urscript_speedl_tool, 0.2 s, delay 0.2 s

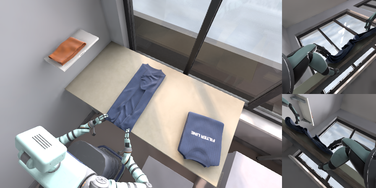R -146 1171 244, 6 38 92, 3 -92 38, 60, tips 13 5 104, 18 74 105, 4 82 105. L -333 1153 369, 80 38 46, -33 92 -20, 50, tips 13 -8 104, 18 -71 106, 4 -71 105. Base. Camera 1151, -3 89 46, 100 3 0

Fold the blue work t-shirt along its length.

speedl(in_tool([0.002, 0.016, -0.004, 0.00, 0.00, 0.00]), a=5) # right
rq_move(97) # right
set_thumb([-0.002, 0.007, 0.000]) # right
set_index([0.000, -0.001, 0.000]) # right
set_middle([0.000, -0.016, 0.000]) # right
speedl(in_tool([-0.001, -0.004, 0.002, 0.00, 0.00, 0.00]), a=5) # left
rq_move(127) # left
set_thumb([0.000, -0.020, 0.000]) # left
set_index([0.000, 0.019, 0.000]) # left
set_middle([0.000, 0.020, 0.000]) # left
set_base([0.000, 0.000, 0.00])
